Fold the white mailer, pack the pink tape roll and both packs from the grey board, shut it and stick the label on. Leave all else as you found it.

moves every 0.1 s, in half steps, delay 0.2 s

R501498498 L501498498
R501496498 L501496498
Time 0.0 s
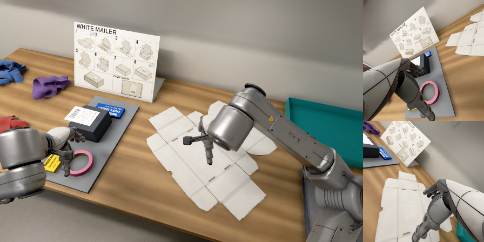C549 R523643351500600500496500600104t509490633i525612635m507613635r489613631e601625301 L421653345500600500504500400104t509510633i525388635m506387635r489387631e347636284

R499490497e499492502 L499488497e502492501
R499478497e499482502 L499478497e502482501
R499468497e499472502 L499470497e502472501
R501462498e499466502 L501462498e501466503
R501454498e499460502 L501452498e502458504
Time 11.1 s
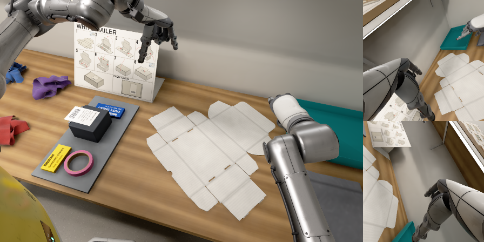C549 R581632370532580550468460586072t509490633i517608636m506547580r489544571e560614238 L487593397500600500425500434074t509510633i517388634m507453580r489457571e393576416

R491572460471504532500e493514512
R493556464475500523500e494510510
R494540471482500515500e497508510
R494522483490500510500e498504508
R498508492
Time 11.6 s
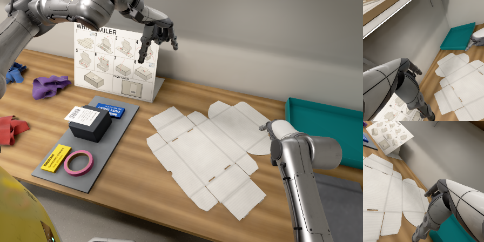C549 R577655360502598522485479596072t509490633i517608636m506547580r489544571e558619241 L487593397500600500425500434074t509510633i517388634m507453580r489457571e393576416

hold
hold
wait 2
R498498496
R498496496
R498496496
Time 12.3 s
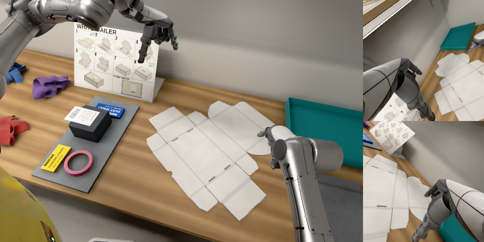C549 R577658357498598517486482597072t509490633i517608636m506547580r489544571e558620241 L487593397500600500425500434074t509510633i517388634m507453580r489457571e393576416

hold
hold
R499506497t500503501i499502500 L539508499500510500500t501497501i500501500
R499512497t501506501i499499500 L581518503500520500500t501494501i500504501
R501516498499500502500t502509501i500494500 L599522504500524500500t502491501i500507501
R501514498t502510500i500491500 L599522504501524498500t502490500i500509501
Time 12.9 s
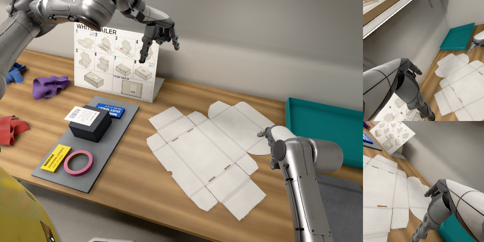C549 R576658357498598517486482597071t509490633i517608635m506547580r489544571e558620240 L490594397500600500423500436073t509510633i517389635m507453580r489457571e396577416

R498510499t501509500i500491500 L597522503501524498500t502491500i500510500
R497510498t502509498i500491498 L596520502501524498500t502491498i500510499
R497512498t502509495i500490494 L596520502502524497500t502491495i500510496
R499512497t502510492i500490491 L595522503502524497500t502490492i499509493
R499512497t502510490i500491490 L586532503500524496500t503490490i500509490
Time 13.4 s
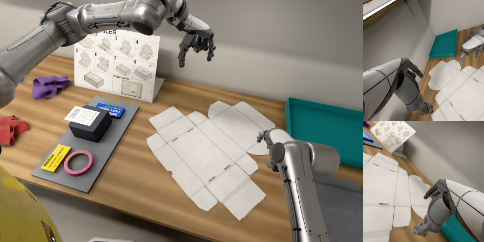C549 R577663357497599517486483597050t511506634i516596635m506547580r489544571e557622241 L518601399498600499411498455050t511494634i517403635m507453580r489457571e417583413

R497514498t501504495i500496495 L571542501500524496500t501496495i500506494
R496512500t501502497i500496498 L546560501502524497500t501498497i500504496
R496512500t500501498i500498499 L525576500502524497500i500503498
R496512500 L509590500499524497500t500498499
R498512499t500503500 L500598500499524497500t500498499e489552496
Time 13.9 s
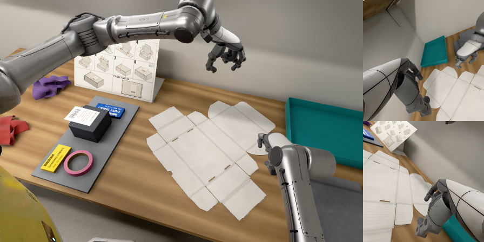C549 R577667357497598517486483597031t514517624i516583624m506547580r489544571e556624241 L539611400499600500403499477031t514482624i516417625m507453580r489457571e431589408

R498512499t500503502i501495499m500500499 L497600501499524497500t499499502i500503500e487550495
R498512499t500501500i500500501m500499500 L498600499501524498500t500493501i501509498m500500498r500499498e492552491
R498512499t500501499i500498500 L497600498501522498500t500499499i500499500m500500501r500499500e497550489
R497514498t500500499i499502500m500500501 L497600498498522499500t500500498i499497500m500500501r500500501
R497514498 L498598499498524499500i499495501
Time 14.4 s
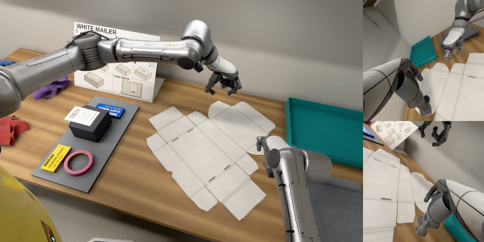C549 R577671357497598517486483597026t515521623i517578623m506547580r489544571e555625241 L540638400500600500400500500025t515479624i517423623m507453580r489457571e428602407

R498512499i500502500 L498598499501524498500
R498512499 L497598498501524498500
R497514498 L497598498500524500500
R497514498 L498598499500522500500
R498512499 L498592499501520498500
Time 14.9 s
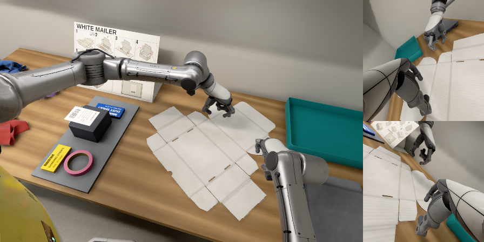C549 R577675357497599517486483597027t515521622i517581623m506547581r489544571e554627241 L540666400500600500403500523027t515479622i517419623m507453580r489457572e428614403

R498512499 L497564498501514498500
R498512499 L497534498
R498512499 L497520498
R497512498 L498518499
R497512498 L498520499
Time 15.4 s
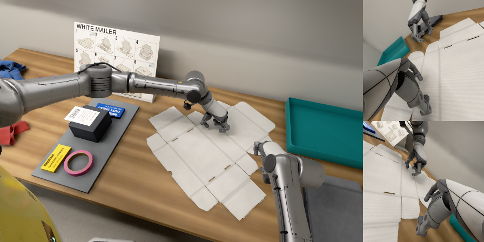C549 R577679357497598517486483597027t515521622i517581623m506547581r489544571e553629242 L540687400500600500407500537027t515479622i517419623m507453580r489457572e432622397

R498512499 L498518499
L496518500
L496518500t500499501
Lt500499502i500499502
hold
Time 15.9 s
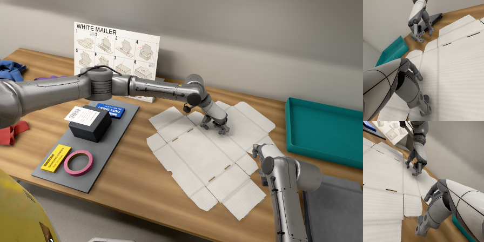C549 R576682357497598517486483597027t515521622i517581623m506547581r489544571e552630243 L541689400501600500407501537027t515480621i517420622m507453580r489457572e433623396

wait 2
R501500503 Li499498503
Lt500498503
hold
Li499497503
hold
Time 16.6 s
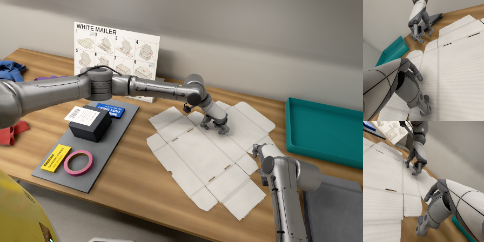C549 R577683357497598517486483597027t515521622i517581623m506547581r489544571e552630243 L541689400501600500407501537027t515480622i517421623m507453580r489457572e433623396

Li499496502
R497514501
R495536501
R491540504
R488524509 Li499496502
R488506514
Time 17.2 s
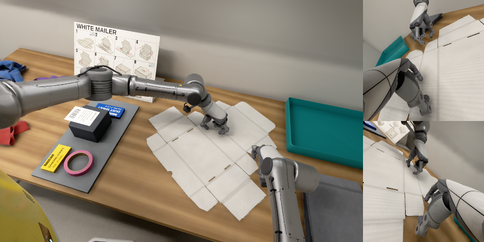C549 R576686357497598517486483597027t515521622i517581623m506547581r489544571e551632244 L541689400501600500407501537027t515479622i517420624m507453580r489457572e433623396

R490504513 Li499495502
R492502509
R493498508
R494492506t501503501 Lt500498501
R493482505t501505500
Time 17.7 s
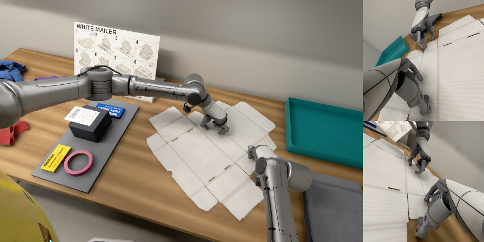C549 R574688359497599517486483597030t514518622i517581623m506547581r489544571e550633246 L541689400501600500407501537027t515479622i517420624m507453580r489457572e433623396

R494472506 Li499494502
R493470508t501507499
R490472510t502508499
R488472514t502509499
R486476517t502510498 Li499494502
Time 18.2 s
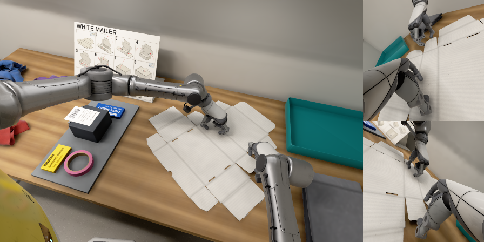C549 R573684360497599517485483597031t514516623i517581623m506547581r489544571e551632246 L541689400501600500407501537027t515479622i517420623m507453580r489457572e433623396

R484478521t502511498
R481482521t502512498
R480486523
R478490527t502513499 Li499493502
R477496528
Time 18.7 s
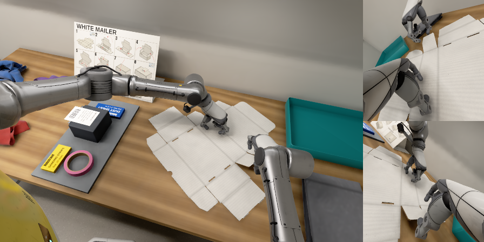C549 R571676363498599517486483598031t514517622i517581623m506547581r489544571e552629247 L540689400501600500407500537027t515479622i517420623m507453580r489457572e433623396

R479504529501506505500t502513500
R480514530505516515500t502512501 Lt500499501
R484522532507522520500
R489526528506524522500t500502504 Lt500500501
R492524526506524522500t499494504 Lt500501501
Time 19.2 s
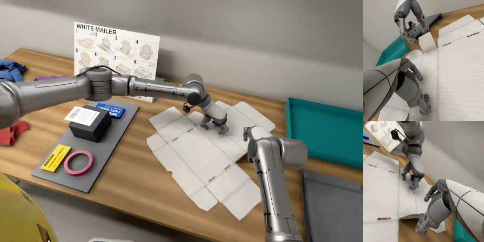C549 R566672369494598518491482598019t516529618i517581623m506547581r489544571e551629252 L540689400501600500407501537026t515478622i517419623m507453580r489457572e434623396

R489508524507524520500t499494502 Li498495503
R488508521507524520500t499494501 Lt500500502
R488510521507524520500t499494501 Lt500500502i498494503
R491514520505524519500t499495500
R492520518504524521500
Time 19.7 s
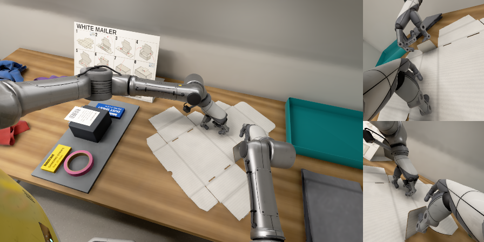C549 R563676376479594525517478596022t515525623i517581623m506547581r489544571e545637255 L540689400501600500407501537027t515479622i517420623m507453580r489457572e433623396

R494524515506524522500t500498500 Lt500500502
R494526510507524520500t500498500
R498528508505524519500t500499500
R500532504504524521500 Li498493503
R501524503504520516500
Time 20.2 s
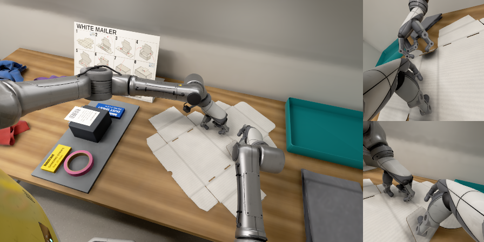C549 R560681381467587536543479588028t515520623i517581623m506547581r489544571e537645258 L540689400501600500407501537026t515479622i517420623m507453580r489457572e433623396

R502512501 Lt500501502
R501488498499496495500t500500499
R505458491496486486500
R514442480495480481500
R524446465496476479500t500501500
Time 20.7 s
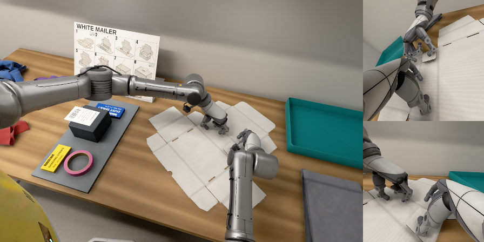C549 R560684382463583542554482582028t515520622i517581623m506547581r489544571e533649258 L540689400501600500407501537026t515479622i517420623m507453580r489457572e433623396

R525452464496476479500
R515452474495476481500e547450483
R497460473494478483500 L497506498i498492503
R478480458496482486500 L496482500
R465496443497484489500 L479472484i498493502e477486519
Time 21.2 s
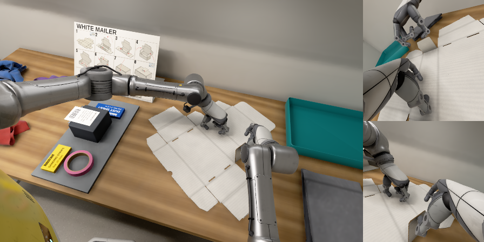C549 R565670374473591532533478592027t515521622i517581623m506547581r489544571e544639251 L540689400501600500407501537026t515479622i517420623m507453580r489457572e433623396

R459498438497486489500 L449476457t500500499i500501499e443498527
R456496436497486489500 L422488439i501506497
R455498438497486489500 L413496434i501506498
R458502440497486489500 L417500436t500500499
R461504439496486491500 L419502436
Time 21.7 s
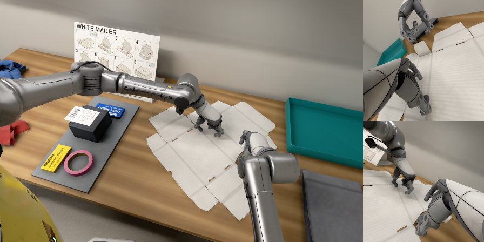C549 R557668360480595526517477596027t515521622i517581623m506547581r489544571e547639237 L531685393500600501407500537029t515479623i516416625m507453580r489457572e421623402

R461506439496486491500 L419500436
R461508439496486491500 L419500436
R462514442496488491500 L419500436
R463520444496488491500 L419500436
R465528448496488491500 L436506450
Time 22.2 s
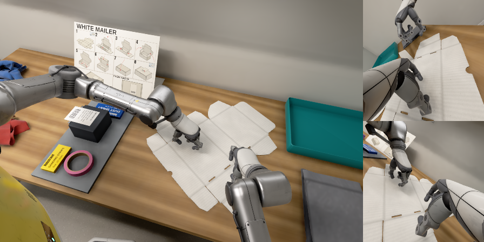C549 R547669343488597521502479598027t515521622i517581623m506547581r489544571e547639221 L509685375501600501407500537027t515479622i516419624m507453580r489457572e400629403

R466536451498488492500 L469520478
R469540453498490492500 L492528493
R472538456498490492500 L501528498
R479530465499492495500 L498520499
R487518479499496497500 L496518500t500501500i500500501
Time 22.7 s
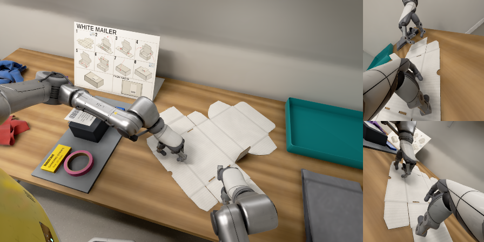C549 R538677329495598518490481598027t515521622i517581623m506547581r489544571e543641208 L496688365500600500407500537027t515479622i516419624m507453580r489457572e389634400

R493508492498498499500 Lt500497500i501504500m500500498r500500498
Lt500494500i501507499m500500496r500500497
Lt500491500i501509499r500500497
Lt500492500i501507499m500500497r500500497
Lt500494501i500501501m500500497r500500497
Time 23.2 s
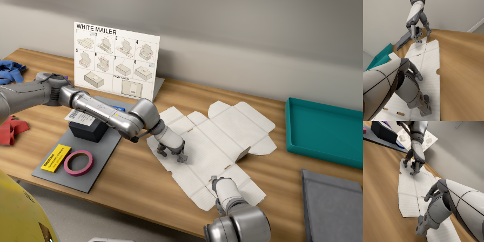C549 R535682324497598517486483597027t515521622i517581623m506547581r489544571e541642204 L497689365501600500407501537026t515480621i517421622m507453578r489457570e390634400

R498510499 Lt499498502i499497502m500500497r500500497
R497530501 Lt499500502i499495502m500500497r500499497
R497536501
R497526501 Lt499501502i499494502m501500500r500499500
R495514504 Lm500500502r500500502
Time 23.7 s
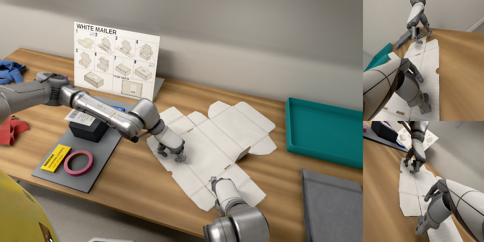C549 R535685324497599517486483597027t515521622i517581623m506547581r489544571e540643204 L497690365500600500407500537020t515476620i518427621m507453573r489456565e390634400

R491506511 Lt499502502m500500503r500500503
R488504514 Lm500500503
R489504512t500500501 Li499494503r500500502
R491500508 Lm500500502r500501502
R493498505 Li499494502
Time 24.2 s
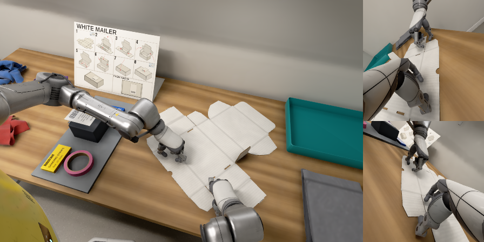C549 R533689326497599517486483597027t515521621i517581623m506547581r489544571e538645206 L497690365500600500407500537021t515476620i518426621m507453575r489456567e390634400

R493490505
R494480503t501504501 Lm500500501r500500501
R493472505t501506500
R492470507t501507500
R491470508t502508499
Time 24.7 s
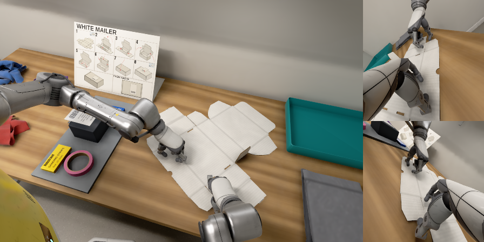C549 R532687327497599517485483597032t514516623i517581623m506547581r489544571e539645207 L497690365500600500407500537022t515477620i518425621m507453578r489457569e390634400

R489472512t502509498
R485474514t502510498 Lm500500501
R483476518t502511498
R482480520t502513498
R478484522t503514498
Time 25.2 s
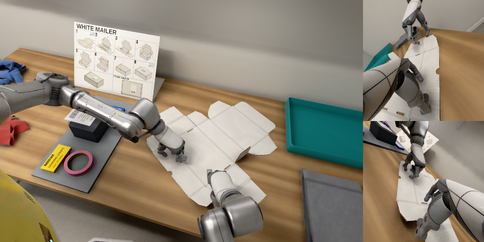C549 R531679329497599517486483598032t514515623i517581623m506547581r489544571e541644210 L497690365500600500407500537022t515477620i518425621m507453578r489456570e390634400

R477488524t503515498
R476494526t503515499
R477502528503506506500t503515500
R480512530505516515500
R485520531507522520500t501509502
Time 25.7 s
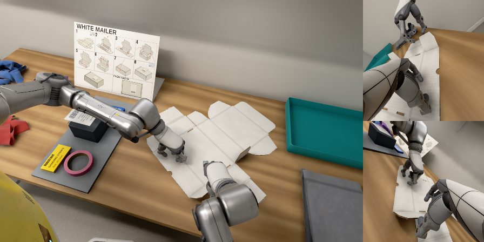C549 R527673333498599516485484598028t515520620i517581623m506547581r489544571e542644216 L497690365500600500407500537022t515477620i518425621m507453579r489456570e390634400

R490524529506524522500t500500504
R491520527506526522500t499493504
R487506523507526520500t499492503
R486506520507524520500t499492502
R488510521507524520500t499493501
